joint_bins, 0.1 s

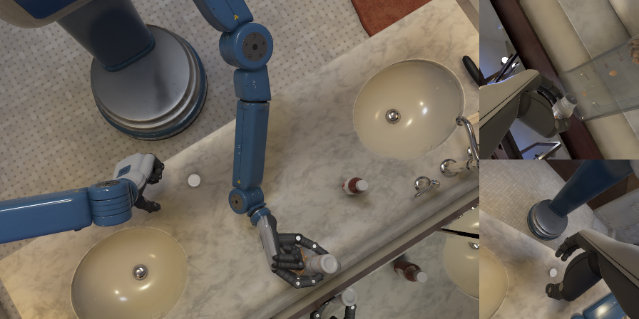R joints 95 36 -110 106 -74 66 70, 641 -102 205, 41 11 -90, -90 20 -39, 77, tips 21 17 177, 34 115 178, 9 116 178, -14 57 94, -30 55 85. L joints 55 12 -81 45 -70 -60 54, 1057 187 213, 71 68 19, -61 72 -33, 42, tips 22 -33 176, 33 -96 178, 9 -97 177, -14 -61 79, -31 -59 72. Torso joints 542. Camera 780 104 1247, -8 5 -100, 52 85 0

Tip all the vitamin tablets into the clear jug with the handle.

128 128 128 128 128 128 128 144 128 128 128 128 128 128 128 128 128 128 128 128 128 128 128 128 128 127 128 128 129 126 51 128 128 128 128 128 128 128 128 128 128 128 128 128 128 128 128
